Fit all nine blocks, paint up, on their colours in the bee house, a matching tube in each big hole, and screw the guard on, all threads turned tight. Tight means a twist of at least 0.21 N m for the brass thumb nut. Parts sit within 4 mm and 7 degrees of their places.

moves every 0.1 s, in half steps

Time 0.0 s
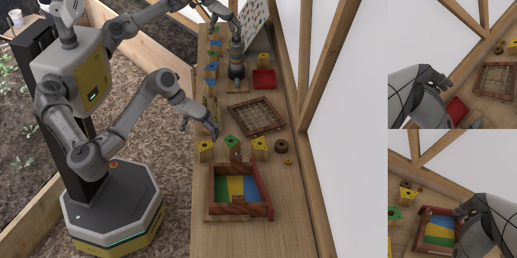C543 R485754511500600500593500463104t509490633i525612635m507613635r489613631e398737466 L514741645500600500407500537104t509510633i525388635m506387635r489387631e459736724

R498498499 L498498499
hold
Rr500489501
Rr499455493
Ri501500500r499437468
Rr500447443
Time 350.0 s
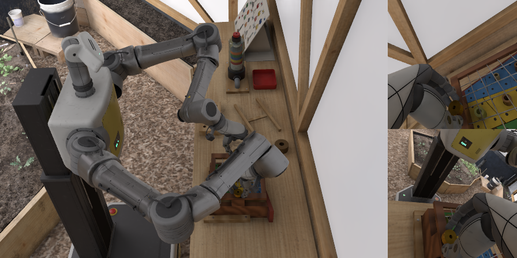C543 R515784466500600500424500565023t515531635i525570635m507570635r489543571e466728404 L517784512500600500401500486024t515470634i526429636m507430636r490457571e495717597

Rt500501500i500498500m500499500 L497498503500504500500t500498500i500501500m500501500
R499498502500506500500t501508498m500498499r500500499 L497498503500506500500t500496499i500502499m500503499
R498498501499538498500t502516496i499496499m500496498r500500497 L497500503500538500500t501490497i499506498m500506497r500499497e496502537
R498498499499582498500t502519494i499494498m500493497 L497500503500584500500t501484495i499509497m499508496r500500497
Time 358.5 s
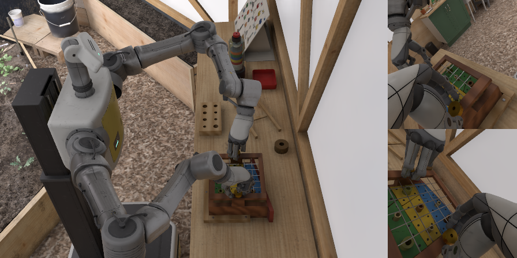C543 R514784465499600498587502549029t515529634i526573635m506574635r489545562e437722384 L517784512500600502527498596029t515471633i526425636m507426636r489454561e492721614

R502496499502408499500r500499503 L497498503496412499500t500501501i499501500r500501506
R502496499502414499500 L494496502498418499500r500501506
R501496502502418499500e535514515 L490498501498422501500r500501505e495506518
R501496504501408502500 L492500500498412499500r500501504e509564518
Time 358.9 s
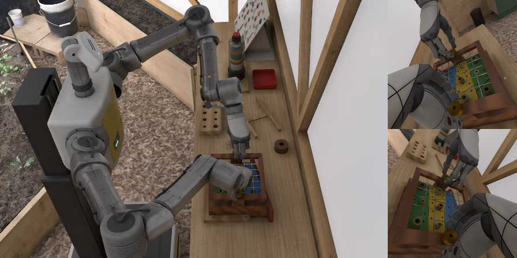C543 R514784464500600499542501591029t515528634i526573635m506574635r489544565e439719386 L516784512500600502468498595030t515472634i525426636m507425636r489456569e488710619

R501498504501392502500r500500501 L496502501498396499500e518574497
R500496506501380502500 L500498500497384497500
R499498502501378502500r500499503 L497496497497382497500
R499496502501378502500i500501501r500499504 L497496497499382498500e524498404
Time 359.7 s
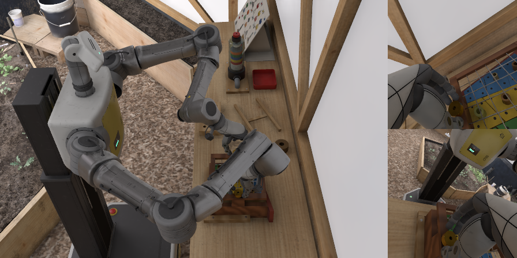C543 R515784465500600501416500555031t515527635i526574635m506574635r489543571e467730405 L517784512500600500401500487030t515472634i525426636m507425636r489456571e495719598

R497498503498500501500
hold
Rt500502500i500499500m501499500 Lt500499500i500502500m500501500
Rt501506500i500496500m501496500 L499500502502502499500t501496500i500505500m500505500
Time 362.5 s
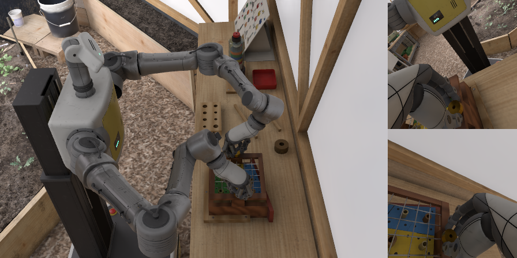C543 R514785465500600501587500451019t516534634i526569635m507569635r489547560e456729395 L517785512500600500599500516019t516466633i526431635m507430635r489454560e497730585

Rt499512496i498494498m500494498 Lt501486496
R498496501t499510497i498494498m500495498 Lt501486496m500508497
Rt499505499i499496499m500497499 L496496501t500492498i499504499m500504498
R500494500500498500500t500501500i500499500m500499500 L494494502500498500500t500499500i500501500m500501500
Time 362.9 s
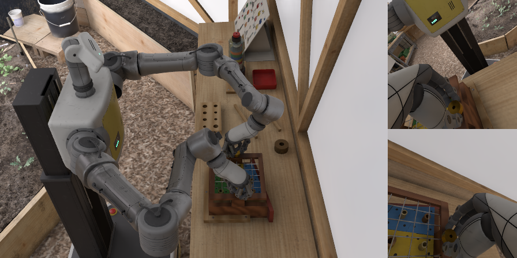C543 R514785466500600500587500450020t516534634i526570635m507569635r489547560e457729396 L517785512500600500599500515020t516467634i526431635m507431635r489454560e497730584

R500492500500494500500t500500499i500501500m500501500 L495494504500494500500t500501500i500499500m500499500
R498494501500490500500t500500499 L495494504500490500500i500499500m500499500e500494506
R497496503500474500500i500502500m500502500 L497496503500470500500i500498500m500499500e500492523
R497498503500442500500t500501500 L499498502500432500500t500499499i500498500m500498500
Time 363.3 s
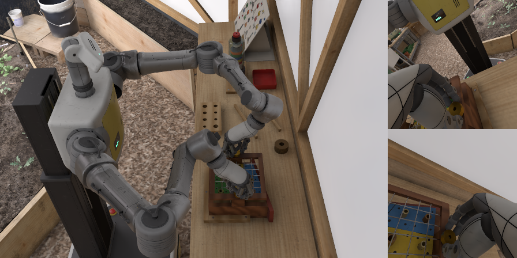C543 R514784465500600500591500458023t515531634i526571635m507571635r489547560e455728394 L517784512500600501597500525024t515470634i526430635m507430635r489454560e497729587

R496498501500414500500t500498500i500503500m500503500 L499498504500402500500t500501499i500497500m500497500e494494595
R496496501500400500500i500502500 L497498505499392498500e487480606
R496496501502394499500i500501500 L497498505498390499500e479462602
R498498499502392499500t500498500r500498504 L497498505498388499500i500499500m500499500r500501503
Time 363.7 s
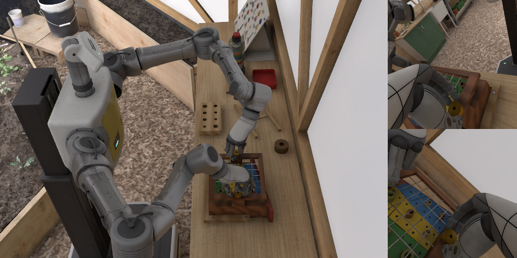C543 R514784465499600498597501524028t515530634i526574635m507574635r489547560e440724385 L517784512500600502556498583027t515471633i526427635m507427635r489454560e494723607

R499496498504400499500r500498505 L497496505498396499500t500501501i500499500r500502505
R500496500504416499500r500498505 L496498501496412499500r500501506e472414533
R502496499502426499500t500499500r500499505 L496498501496424499500t500501501r500501506
R500498500500430500500i499500500r500499505 L497498503498428499500t500501500r500501505e478434504
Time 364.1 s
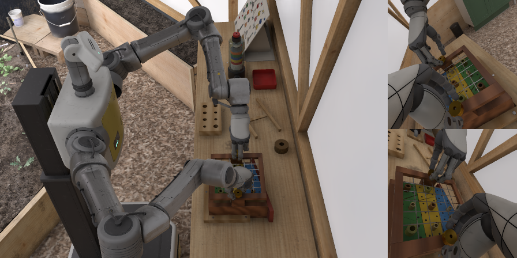C543 R514784465500600499564501577029t515528634i526574635m507574635r489544566e437719384 L517784512500600502493498600029t515472634i526426635m507426635r489455567e488706615

R501498502500430500500r500499504e533514513 L492500502498430499500t500501500r500501504e495504518
R499496504500430500500 L492500502498428499500e509558524
R499496504501424502500 L499498502498420499500e515566515
R499498504501410502500 L501498502499406498500
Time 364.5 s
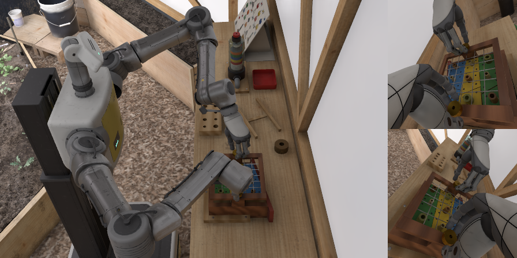C543 R514784465500600499518501598030t515528634i525574635m507574635r489543570e444722387 L516784513499600501443499582030t515473634i526426635m507426635r489456571e488711619

R499498502501398502500r500500501 L498498499499396498500
R500498500499394502500 L497498497499392498500e523508427
R499498502498394501500 L498498499501390498500
R499498504498394501500e583516572 L498496501503390497500e518490389
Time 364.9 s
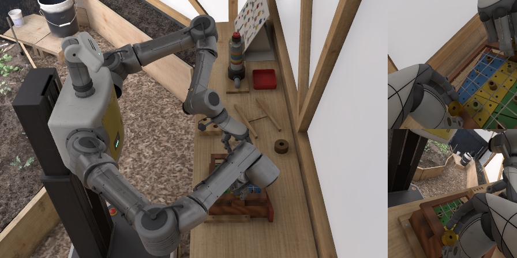C543 R515784465501600501447500585030t515528634i525574635m507574635r489543571e459729397 L517784512499600499402499521030t515473634i526426635m507426635r489456571e493714606

R497498503496408501500 L498498501503406497500
R499498502496448501500 L498496501503446497500
R499498502496482501500
hold
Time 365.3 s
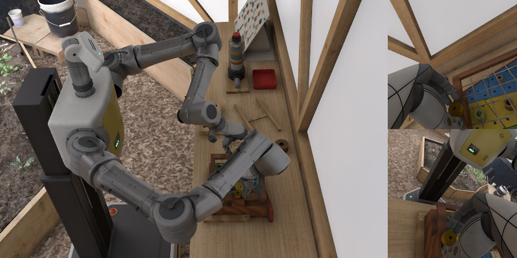C543 R515784465500600501417500555030t515528634i525574635m507574635r489543571e467730405 L517784512500600500403500477030t515473634i526426635m507426635r489456571e494713593

R496498501
L497498503500500500500
hold
R498500501
hold
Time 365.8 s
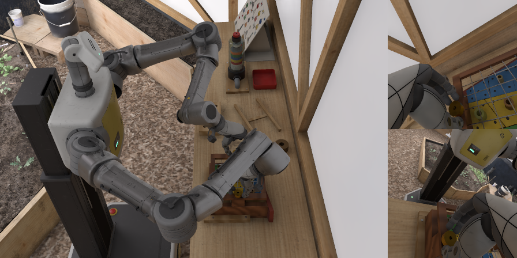C543 R514784465500600500417500555030t515528634i525574635m507574635r489543571e468730406 L516784512500600501403500477030t515473634i526426635m507426635r489456571e494713593

hold
hold
R499500502500502500500t500501500i500499500m500497500e504494505 L499500502500502500500t500498500i500503500m500503500
R501502502500504500500t500503501i500496501m500495500e504494505 L499502502500504500500t501496500i500505500m500505500
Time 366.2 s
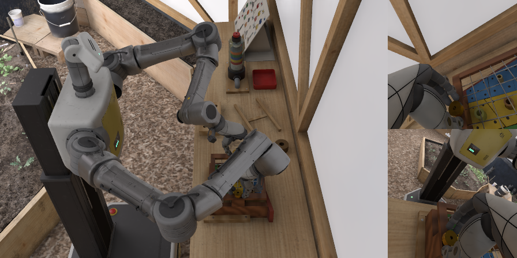C543 R515785465500600500417500556028t515528634i525573635m507572635r489543571e467730406 L517785512500600501402500478028t515472634i526428635m507428635r489456571e494713593

R501500502500506500500m500495500e503502503 L497502503500504500500e501500502
Rt500503500i500495500m500499500 L496498501500504500500t501496500i500505500m500505500
R498498501499504498500t501505500i500498500m500501500 L496498501500506500500t501497500i499500500m501500500
R498498501499512498500t500504499i500496499m500497499 L496500501500514500500t500499500
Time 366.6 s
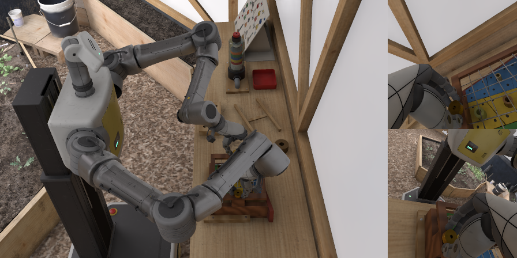C543 R515785465500600500419500559022t516532634i526571636m507572636r489543571e467729405 L516785512500600501402500482022t515468634i526430636m507429636r489456571e494713594

R498498501500552500500t501509498i499493498m500494498r500500497 L497500503498552501500t500496499i499505499m500504498
R498498499500594500500t501514495i499490496m500490496 L499500502498594501500t501490497i499509498m499508497r500500497e489512593
R498498499499618498500t501515495i498490497r500500497 L498498507498618501500t501484495i499510497m499511496
R497498497499622498500t501514495r500500497e411468436 L498498507498622501500t501484495m500509497r500500497e477506600
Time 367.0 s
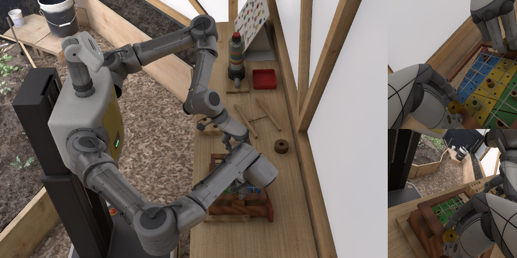C543 R515785465500600498473502596019t516534633i526570635m507569635r489543568e456727395 L516785512500600501411499546019t516467634i526431636m507431635r489456568e492714609

R497496497501614498500t501513496r500500497 L500498506498616501500t501485496i499509497m500509497r500500497
R497496497501604498500t501513496i498489497r500500497 L499498504498606501500t501485496r500500497e479464535
R497498497501594498500t500512496r500501497 L501498504498594501500t501486496i498510497m499510496r500499497
R497498497501582498500t500512496r500501497 L501498504498582501500t501486495r500499497
